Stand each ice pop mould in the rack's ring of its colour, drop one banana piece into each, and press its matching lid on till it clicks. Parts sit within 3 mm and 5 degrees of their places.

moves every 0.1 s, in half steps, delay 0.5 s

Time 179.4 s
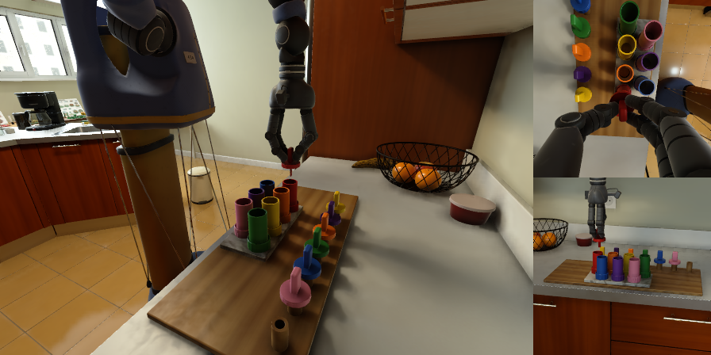C522 R514547406500600499410500544007t500485677i515514678m485515678e442389364

hold
hold
hold
R499500501500512500500
R496504502500522500500
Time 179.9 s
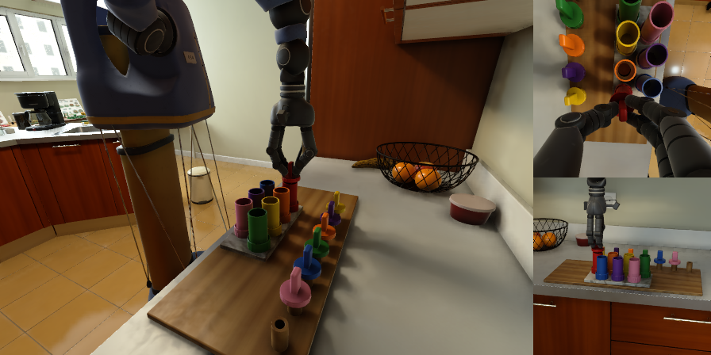C522 R515553406500600500410500544007t500485677i515514678m485515678e446393363

R496506502500516500500
R497508503
R497508503
R497508503
R497508503
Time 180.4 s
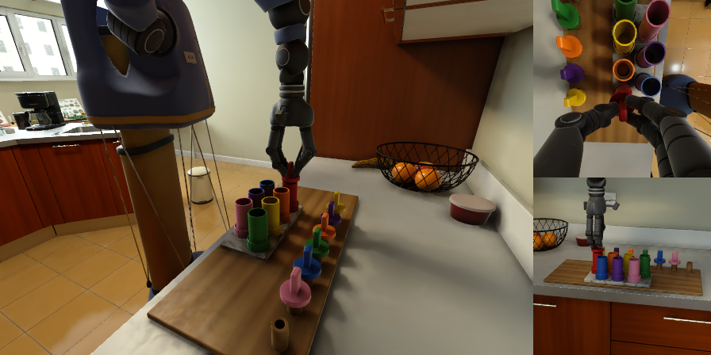C522 R514554406500600500415500553007t500485677i515514678m485515678e446394362

R499508501
R499510501
R497514503
R497514503
hold
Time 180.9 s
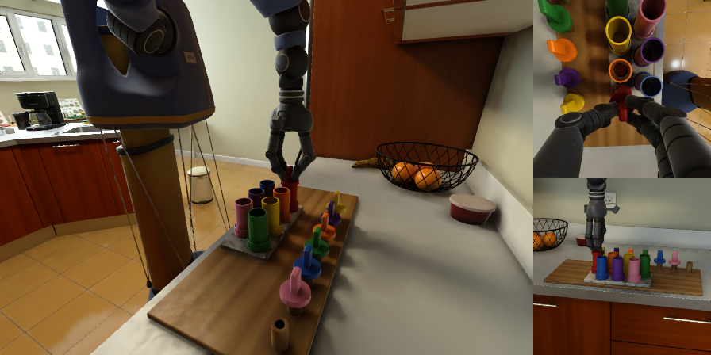C522 R514557406500600500415500553007t500485677i515514678m485514678e447396362

hold
R496502502t500504499i500496499m500497499
R496496502t500501500i500499500m500499500
R497494503t500499500i500501500m500501500
R497490503t500498500i500502500m500502500
R497472503t500497500i500503500m500503500
R500452503t500496500i500504500m500504500
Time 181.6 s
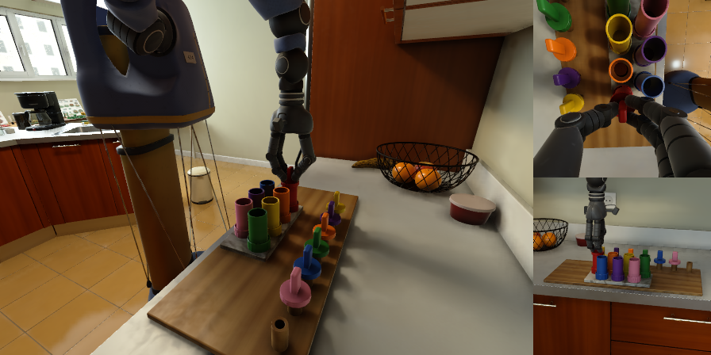C522 R514557406500600500415500553006t500485676i515514678m485514678e448396362

R518438498500498500500t500495500i500505500m500505500
R541442489500494500500
R569474479499492501500m500501500
R588510470499492501500
R592528468500492500500
